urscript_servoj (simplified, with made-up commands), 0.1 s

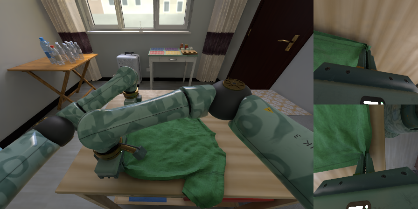R joints 112 -10 -96 96 125 -99 46, 380 121 36, 0 -1 -100, -100 0 0, 4. L joints 88 15 -58 70 113 -137 7, 637 116 33, 0 0 -100, 100 1 0, 4. Torso joints 163. Base. Head 0 39. Camera 237 0 424, 78 0 -63, 0 -100 0
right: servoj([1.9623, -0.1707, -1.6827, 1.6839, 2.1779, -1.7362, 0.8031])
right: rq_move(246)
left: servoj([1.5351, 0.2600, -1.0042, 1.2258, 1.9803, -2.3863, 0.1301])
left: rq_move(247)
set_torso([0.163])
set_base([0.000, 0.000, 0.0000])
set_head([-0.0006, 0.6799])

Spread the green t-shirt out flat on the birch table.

right: servoj([1.9625, -0.1713, -1.6825, 1.6837, 2.1801, -1.7360, 0.8033])
right: rq_move(245)
left: servoj([1.5345, 0.2609, -1.0033, 1.2283, 1.9783, -2.3859, 0.1285])
left: rq_move(246)
set_base([0.014, 0.020, 0.0000])
